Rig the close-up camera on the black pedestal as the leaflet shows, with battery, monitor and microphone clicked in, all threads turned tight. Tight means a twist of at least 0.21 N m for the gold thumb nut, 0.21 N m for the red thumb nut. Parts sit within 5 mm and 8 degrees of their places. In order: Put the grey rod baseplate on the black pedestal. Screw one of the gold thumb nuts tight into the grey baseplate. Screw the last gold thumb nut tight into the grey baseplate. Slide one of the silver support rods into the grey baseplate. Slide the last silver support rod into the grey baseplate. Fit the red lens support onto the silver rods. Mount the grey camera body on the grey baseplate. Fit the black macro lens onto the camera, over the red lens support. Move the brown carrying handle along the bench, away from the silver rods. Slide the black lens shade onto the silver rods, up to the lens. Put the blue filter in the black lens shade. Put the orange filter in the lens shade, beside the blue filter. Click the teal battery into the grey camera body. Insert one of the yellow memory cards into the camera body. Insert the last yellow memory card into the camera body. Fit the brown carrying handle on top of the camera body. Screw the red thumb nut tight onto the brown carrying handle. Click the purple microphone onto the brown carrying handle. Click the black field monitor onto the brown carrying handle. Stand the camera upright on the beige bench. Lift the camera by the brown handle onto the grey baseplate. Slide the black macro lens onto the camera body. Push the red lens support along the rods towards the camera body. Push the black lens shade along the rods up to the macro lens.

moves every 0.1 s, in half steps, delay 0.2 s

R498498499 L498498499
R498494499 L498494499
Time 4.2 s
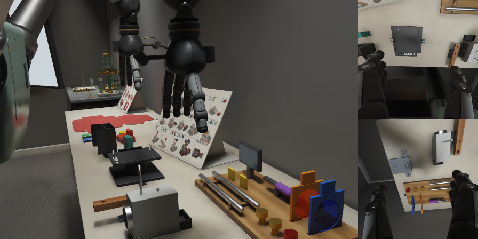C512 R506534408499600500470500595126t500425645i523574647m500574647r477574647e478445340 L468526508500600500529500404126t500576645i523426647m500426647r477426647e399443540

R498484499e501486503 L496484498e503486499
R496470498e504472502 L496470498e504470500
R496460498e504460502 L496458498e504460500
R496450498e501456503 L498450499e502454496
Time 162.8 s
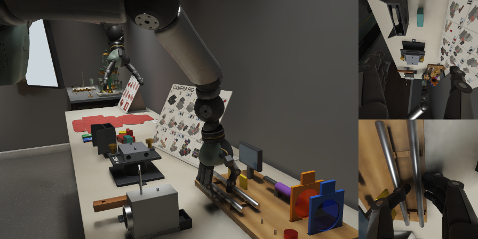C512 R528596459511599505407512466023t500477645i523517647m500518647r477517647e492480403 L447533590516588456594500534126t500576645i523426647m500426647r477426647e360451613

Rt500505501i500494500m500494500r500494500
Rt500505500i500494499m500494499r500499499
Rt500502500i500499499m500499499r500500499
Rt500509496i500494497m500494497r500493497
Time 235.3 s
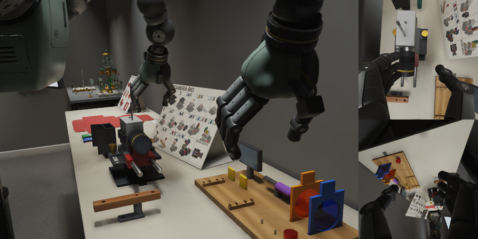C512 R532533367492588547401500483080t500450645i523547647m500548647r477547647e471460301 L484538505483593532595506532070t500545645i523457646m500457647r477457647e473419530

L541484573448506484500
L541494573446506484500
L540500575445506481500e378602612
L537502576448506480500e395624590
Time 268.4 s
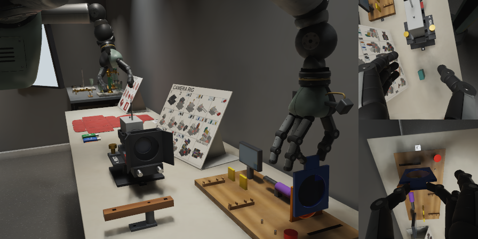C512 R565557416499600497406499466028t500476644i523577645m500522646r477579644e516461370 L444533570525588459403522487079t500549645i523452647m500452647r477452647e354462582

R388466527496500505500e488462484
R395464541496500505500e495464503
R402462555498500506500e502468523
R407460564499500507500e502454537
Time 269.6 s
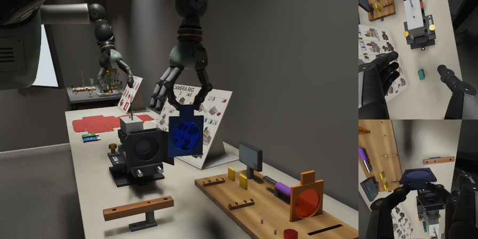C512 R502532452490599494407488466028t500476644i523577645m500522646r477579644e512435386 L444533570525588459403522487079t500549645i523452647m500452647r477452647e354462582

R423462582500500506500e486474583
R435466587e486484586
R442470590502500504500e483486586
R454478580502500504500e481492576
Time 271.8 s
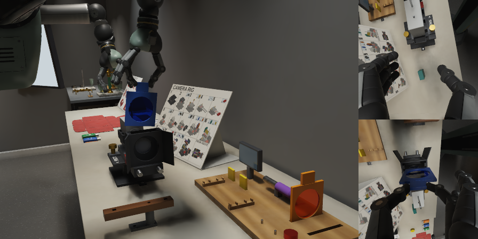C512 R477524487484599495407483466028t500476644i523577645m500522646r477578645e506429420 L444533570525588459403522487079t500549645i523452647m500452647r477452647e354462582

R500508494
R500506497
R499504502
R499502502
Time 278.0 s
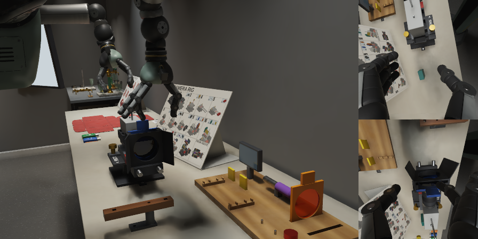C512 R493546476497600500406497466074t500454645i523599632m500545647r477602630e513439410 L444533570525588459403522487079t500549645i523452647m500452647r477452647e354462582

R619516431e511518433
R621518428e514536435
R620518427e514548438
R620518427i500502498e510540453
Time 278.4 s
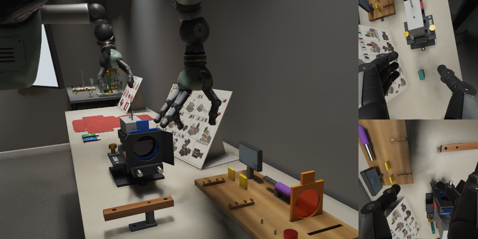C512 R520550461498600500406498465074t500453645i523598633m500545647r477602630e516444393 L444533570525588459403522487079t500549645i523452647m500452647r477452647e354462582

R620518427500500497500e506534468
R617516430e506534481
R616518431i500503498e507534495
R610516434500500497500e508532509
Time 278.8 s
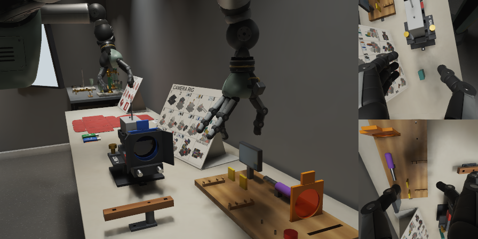C512 R547554446498600500406498466074t500453645i523597634m500545647r477602630e517452384 L444533570525588459403522487079t500549645i523452647m500452647r477452647e354462582

R594516444i500504497e508534518
R574518455i500505496
R550520470
R530518481
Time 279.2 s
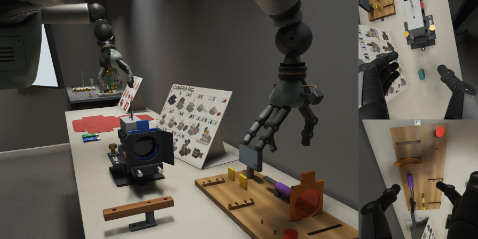C512 R569558433498600500406499466074t500453645i523600632m500545647r477602630e519459387 L444533570525588459403522487079t500549645i523452647m500452647r477452647e354462582

R512514492
R501512496
R496508499
R496504499
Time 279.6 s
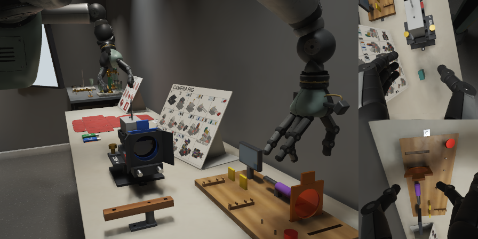C512 R576563429499600500406499466074t500453645i523603629m500545647r477602630e519462389 L444533570525588459403522487079t500549645i523452647m500452647r477452647e354462582

R498502499
R498500499
hold
hold
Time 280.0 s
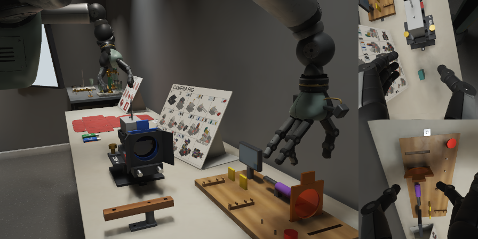C512 R576564429499600500406499466074t500453645i523603629m500545647r477602630e520462389 L444533570525588459403522487079t500549645i523452647m500452647r477452647e354462582

hold
hold
hold
R496498499
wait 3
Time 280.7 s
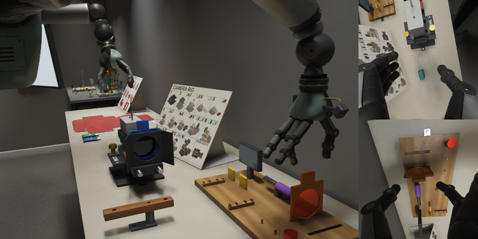C512 R575564429499600500406499466074t500453645i523603629m500545647r477602630e520462389 L444533570525588459403522487079t500549645i523452647m500452647r477452647e354462582

R498504499t500503500m500497500
R497508500t500507500m500494500
R497518500t500510500m500490500e503526505
R497524500t500512500m500489500
R496532499t500512500m500488500
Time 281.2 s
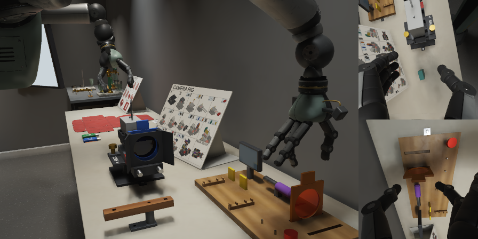C512 R575566430499600500406499465064t500458645i523603629m500540647r477602630e520464389 L444533570525588459403522487079t500549645i523452647m500452647r477452647e354462582

R497532500t500512500m500488500
R497528497t500512500m500488500
R498516499t500512500m500488500
Rt500505500m500494500
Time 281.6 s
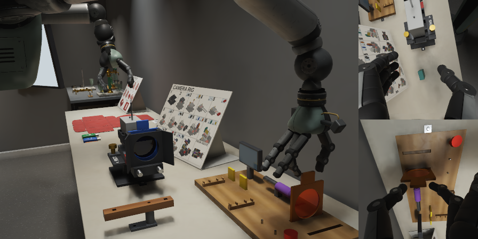C512 R575573430499600500406499466037t500471645i523603629m500526647r477602630e520469390 L444533570525588459403522487079t500549645i523452647m500452647r477452647e354462582

R497502497t500507498i500499501m500487496
R497502497t500524490i500496503m500462480r500496504
R497502497500502500500t500538479i500494505m500446461r500494505
Rt500542475i500494505m500444455r500494505
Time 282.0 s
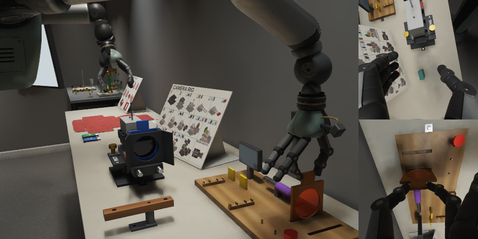C512 R575574430499600500406499466030t500475645i523602630m500522647r477602630e520469390 L444533570525588459403522487079t500549645i523452647m500452647r477452647e354462582

Rt500542475i500494505m500443455r500494505
Ri500494505r500494505
Ri500493505r500493505
Ri500493505m500443454
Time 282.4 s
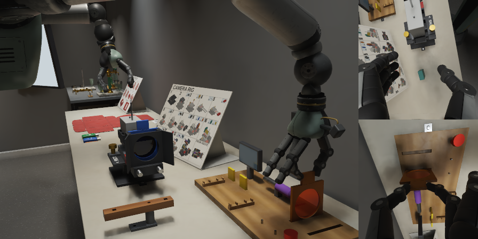C512 R575574430499600500406499466028t500476644i523595636m500522646r477595636e520469390 L444533570525588459403522487079t500549645i523452647m500452647r477452647e354462582

hold
Ri500496502r500496502
R498494499i500499501r500496503
R498486499i500499500r500495503
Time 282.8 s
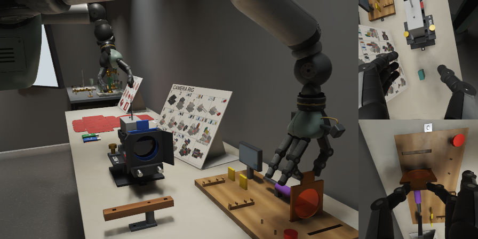C512 R575574430499600500406499466028t500476644i523588641m500522646r477588640e520469390 L444533570525588459403522487079t500549645i523452647m500452647r477452647e354462582

R498474499t500540476i500498501
R497462497i500498501r500500499
R489448504i500497502r500500499
R480438511502500501500i500497502m500443455r500498501
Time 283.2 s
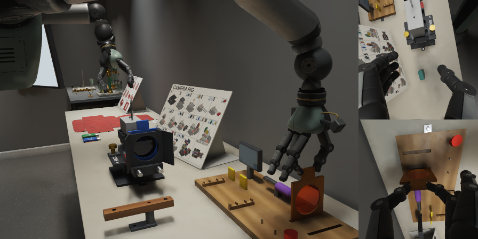C512 R575569430499600500406499466028t500477644i523586642m500522646r477584643e520467389 L444533570525588459403522487079t500549645i523452647m500452647r477452647e354462582

R463434521500500503500i500498501r500495502
R447432533499500504500
R431432546499498504500
R420434552499498507500i500499500r500498501e492450509
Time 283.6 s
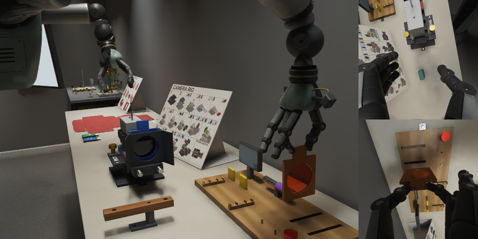C512 R568555435498600500406498466028t500477644i523583643m500522646r477580644e519459386 L444533570525588459403522487079t500549645i523452647m500452647r477452647e354462582

R409436556499500507500e490440518
R404442552498500509500i500498501e489446522
R399446552498500509500i500497501e488450526
R396450552496500507500e486450531
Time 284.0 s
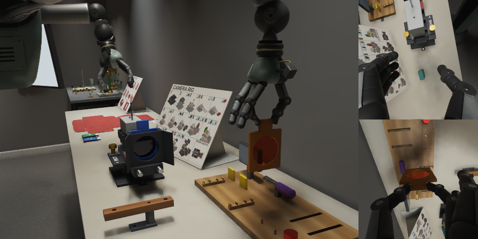C512 R549542447493600499406494466028t500477644i523582644m500522646r477578645e517447387 L444533570525588459403522487079t500549645i523452647m500452647r477452647e354462582

R396454550496500507500e487454534
R393454550498500509500i500498501e483452535
R394456548498500509500e484462537
R393456550498498509500e482462542
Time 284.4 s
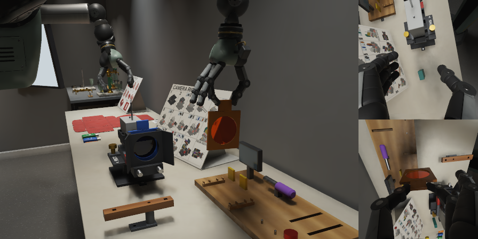C512 R523530460488599496407487466028t500477644i523578645m500522646r477578645e513436393 L444533570525588459403522487079t500549645i523452647m500452647r477452647e354462582

R392460551499498507500e480462547
R390466553500500506500e482470548
R395474554
R399480552
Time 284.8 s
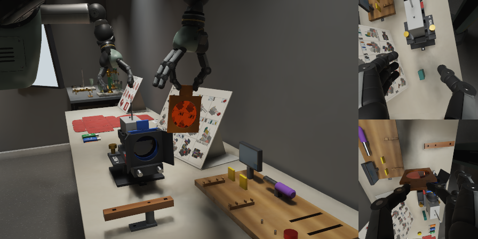C512 R502523470485599495407484466028t500477644i523577645m500522646r477578645e509428402 L444533570525588459403522487079t500549645i523452647m500452647r477452647e354462582

R412490546
R426496539
R451500526503500503500
R470506513
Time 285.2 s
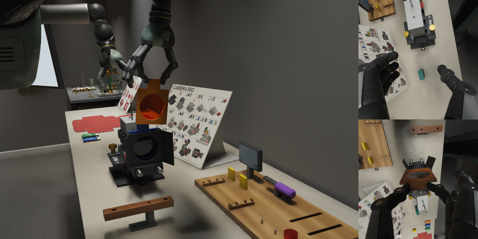C512 R483520481484599495407483466028t500477644i523577645m500522646r477578645e507428413 L444533570525588459403522487079t500549645i523452647m500452647r477452647e354462582

R486510504
R496508499
R500506497
hold
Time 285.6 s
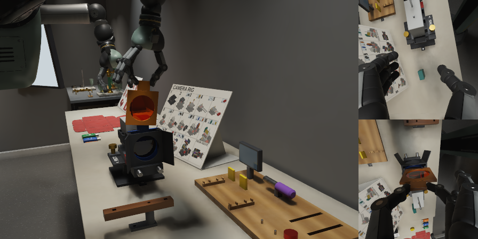C512 R479522483483598496408483466028t500477644i523577645m500522646r477578645e507429416 L444533570525588459403522487079t500549645i523452647m500452647r477452647e354462582

hold
R498500496
R498500496
hold
hold
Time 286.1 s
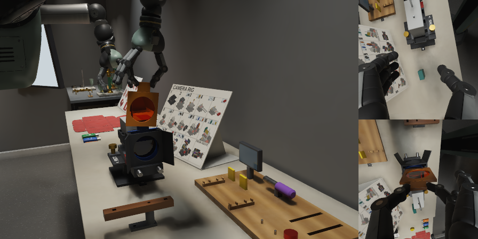C512 R479523484483598496408483466028t500477644i523577645m500522646r477578645e507430416 L444533570525588459403522487079t500549645i523452647m500452647r477452647e354462582

hold
hold
hold
R501498496
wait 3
R498502496
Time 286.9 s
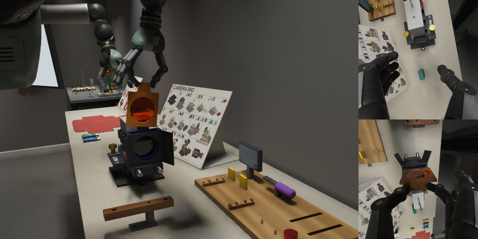C512 R479523483483598496408483466028t500477644i523577645m500522646r477578645e507430416 L444533570525588459403522487079t500549645i523452647m500452647r477452647e354462582

R498506496
R500508494
R500510494499500502500
R500510494
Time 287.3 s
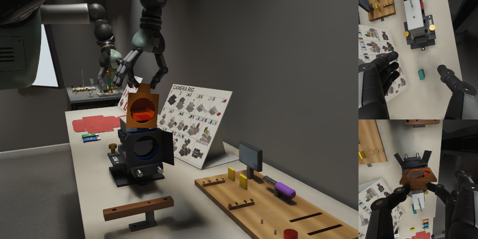C512 R479524483483598496408483466028t500477644i523577645m500522646r477578645e508430416 L444533570525588459403522487079t500549645i523452647m500452647r477452647e354462582

R500510494
R499506492
R499504492
R502502491e498498499
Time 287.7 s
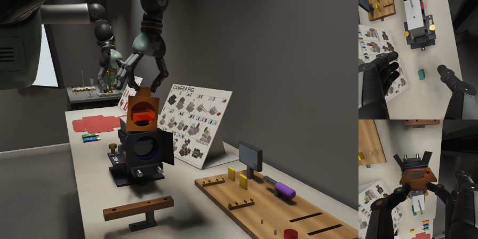C512 R479526482482598495408482466028t500477644i523577645m500522646r477578645e508432416 L444533570525588459403522487079t500549645i523452647m500452647r477452647e354462582

R505500494e498496499
R507498498e499498502
R508498499
R510500501
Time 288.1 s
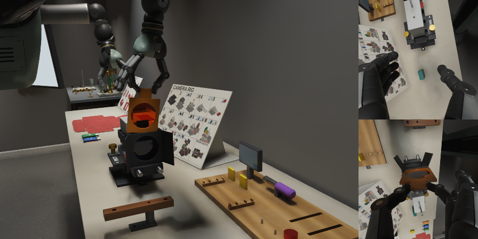C512 R480527482482598495408482466028t500477644i523577645m500522646r477578645e508431415 L444533570525588459403522487079t500549645i523452647m500452647r477452647e354462582

R504500498501500498500
R494500495502500494500
R490500494504500490500
R487502491504500490500
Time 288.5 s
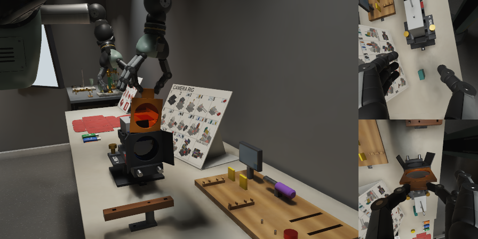C512 R481527482484599496408484466028t500477644i523577645m500522646r477578645e508431415 L444533570525588459403522487079t500549645i523452647m500452647r477452647e354462582

R488502492505500491500
R490502494505500491500
R488502492504500490500
R488502492504500490500
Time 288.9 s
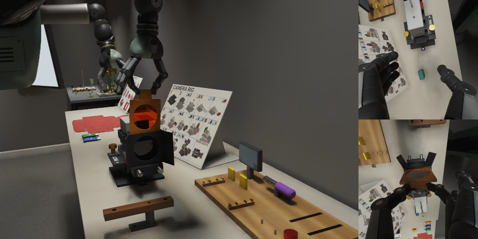C512 R479528481491600499407492465028t500477644i523577645m500522646r477578645e507430415 L444533570525588459403522487079t500549645i523452647m500452647r477452647e354462582

R488504495
R493506496501500496500
R497504497
hold
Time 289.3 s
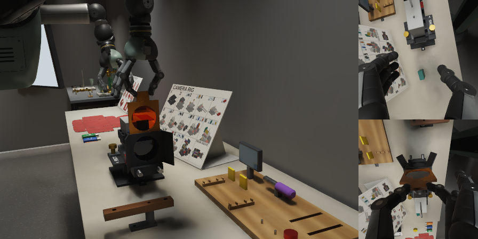C512 R477529481497600501406498465028t500477644i523577645m500522646r477578645e507429417 L444533570525588459403522487079t500549645i523452647m500452647r477452647e354462582

hold
R500508497
R498516496
R500526497
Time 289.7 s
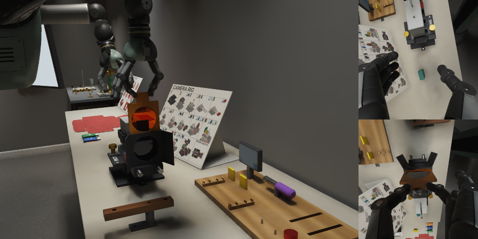C512 R477530481497600501406497465028t500477644i523577645m500522646r477578645e507430417 L444533570525588459403522487079t500549645i523452647m500452647r477452647e354462582

R500534497
R498538499
R497538497
R498536496e505520515
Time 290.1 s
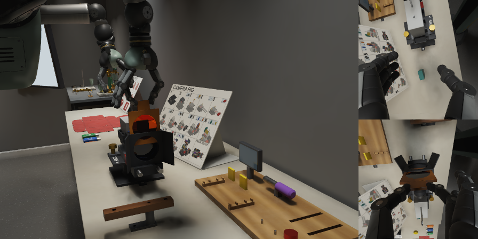C512 R477537481497600501406497465028t500477644i523577645m500522646r477578645e508435420 L444533570525588459403522487079t500549645i523452647m500452647r477452647e354462582

R500536497e504518514
R500538497e505526515
R498536499e507528514
R500528497e504518511
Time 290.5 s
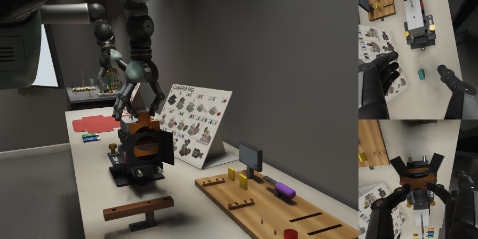C512 R477547481497600501406497465028t500477644i523577645m500522646r477578645e510439423 L444533570525588459403522487079t500549645i523452647m500452647r477452647e354462582

R498520496
hold
hold
hold
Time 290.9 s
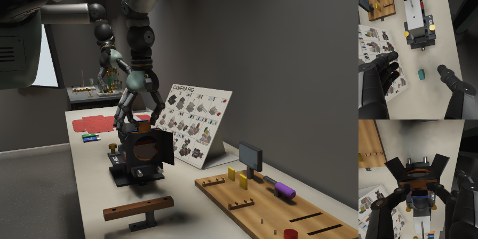C512 R477551481497600501406497465028t500477644i523577645m500522646r477578645e510442424 L444533570525588459403522487079t500549645i523452647m500452647r477452647e354462582

R500500497t500532485m500452470
Rt500511496m500481493
Rt500499500m500500501
R500500497500502500500
Rm500499500
R498498496500500500500t500499500m500499499
R498496496t500498500m500501499
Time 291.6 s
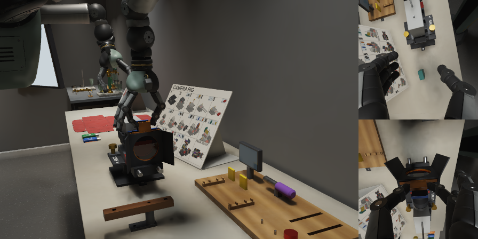C512 R477551481497600501406497466033t500474644i523577645m500525648r477578645e510442424 L444533570525588459403522487079t500549645i523452647m500452647r477452647e354462582

R500492497t500493500i500508496m500507499r500508496
R500484497t500491500i500514492m500507499r500515491
R500476497t500494501i500514492m500505500r500516490
R498464496t500498500i500513491r500515490
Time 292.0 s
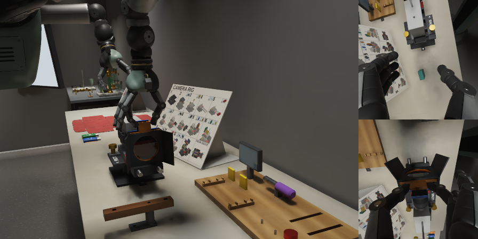C512 R477550481497600500406497466040t500471644i523581644m500528647r477582643e510441424 L444533570525588459403522487079t500549645i523452647m500452647r477452647e354462582

R498454496i500512492m500500501r500512492
R500446497t500501500i500510493m500499500r500508494
R500440497i500507495
R498444496e488466484
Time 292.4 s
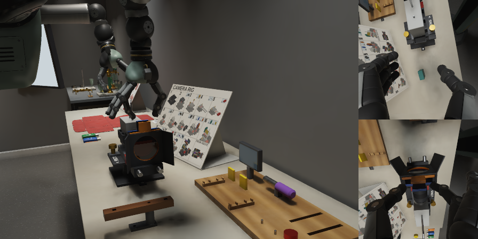C512 R477541481497600501406497466047t500467644i523598633m500532647r477600632e509436420 L444533570525588459403522487079t500549645i523452647m500452647r477452647e354462582

R498452496r500501499e488468487
R498466499
R498478499i500502498
R500490497
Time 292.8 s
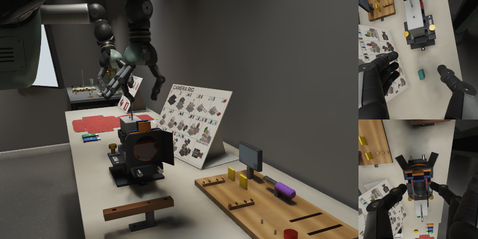C512 R477530481497600501406497466046t500467645i523601631m500531647r477602630e507429417 L444533570525588459403522487079t500549645i523452647m500452647r477452647e354462582

hold
hold
hold
B499503500
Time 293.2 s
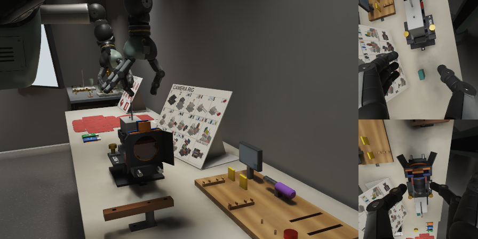C512 R477528481497600500406497466046t500468645i523601631m500531647r477602629e506429417 L444533570525588459403522487079t500549645i523452647m500452647r477452647e354462582

B496513500
B493526500
B490538500
B487546500
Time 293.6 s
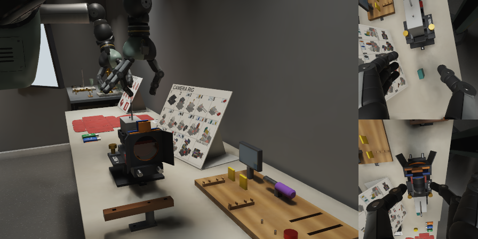C512 R474529484496600501406497466046t500468645i523601631m500531647r477602629e502429421 L441533573525588459403521487079t500549645i523452647m500452647r477452647e350462586

B486551500
B486550499
B488544499
R508500488502500501500 B490536500
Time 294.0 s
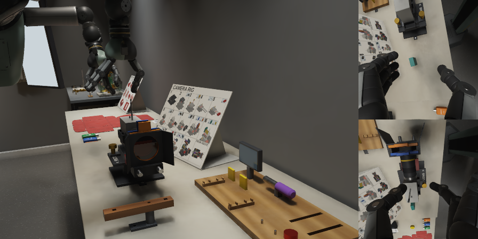C512 R456528501497600500406498466046t500468645i523601631m500531647r477602629e487429436 L423533591525587459403522487079t500549645i523452647m500452647r477452647e334462601

B493523500
B497509500
hold
hold
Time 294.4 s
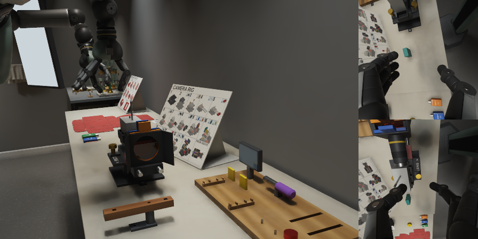C512 R448528509497600500406497466046t500468645i523601631m500531647r477602629e479429443 L415533598525587458403522487079t500549645i523452647m500452647r477452647e326461610

hold
hold
hold
hold
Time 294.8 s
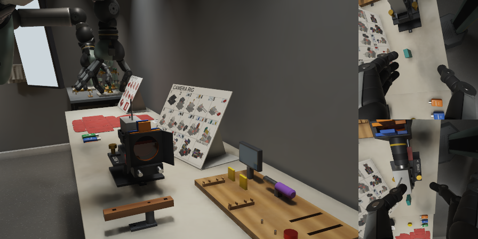C512 R450529508496600501406497466046t500468645i523601631m500531647r477602629e479429444 L417533597525588459403521488079t500549645i523452647m500452647r477452647e326462609

hold
hold
hold
hold
